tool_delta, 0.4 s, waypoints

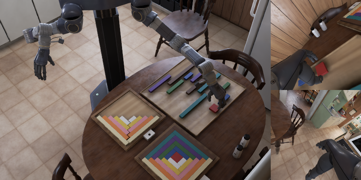R -555 1169 1153, 0 100 0, -28 0 -96, 96, tips 15 -12 123, 21 106 124, 4 106 125, -13 107 122, -28 104 102. L 401 1368 1036, 0 100 -1, -68 1 73, 56, tips 15 -11 124, 24 -82 125, 6 -83 125, -10 -40 66, -22 -39 59. Base. Camera 1434, -4 76 65, 100 5 0

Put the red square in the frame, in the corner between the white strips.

R500500500500500500500 L492494507500500500501t500501500i500500500m500500500l500501499 B500500500
